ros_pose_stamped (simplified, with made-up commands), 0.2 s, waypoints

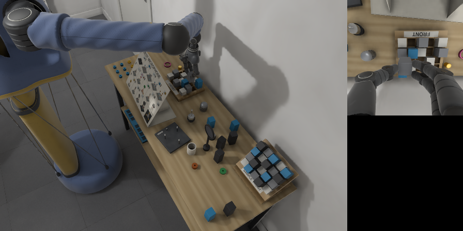R 822 -203 171, 0 0 -100, -4 100 0, 30, tips 0 -27 176, 15 25 178, -15 26 178. Base. Camera 246 -1256 1296, 24 56 -79, 92 -40 0
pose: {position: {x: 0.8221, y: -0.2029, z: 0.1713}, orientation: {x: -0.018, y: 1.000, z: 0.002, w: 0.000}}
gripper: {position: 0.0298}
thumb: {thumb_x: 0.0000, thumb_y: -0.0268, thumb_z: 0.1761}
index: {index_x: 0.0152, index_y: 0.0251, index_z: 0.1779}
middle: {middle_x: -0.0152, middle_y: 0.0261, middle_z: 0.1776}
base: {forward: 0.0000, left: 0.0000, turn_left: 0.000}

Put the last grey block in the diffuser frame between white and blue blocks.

pose: {position: {x: 0.8348, y: -0.1771, z: 0.1644}, orientation: {x: -0.045, y: 0.999, z: 0.004, w: 0.001}}
gripper: {position: 0.0157}
thumb: {thumb_x: 0.0000, thumb_y: -0.0029, thumb_z: 0.1665}
index: {index_x: 0.0152, index_y: 0.0066, index_z: 0.1709}
middle: {middle_x: -0.0152, middle_y: 0.0087, middle_z: 0.1716}
base: {forward: 0.0001, left: -0.0005, turn_left: 0.001}
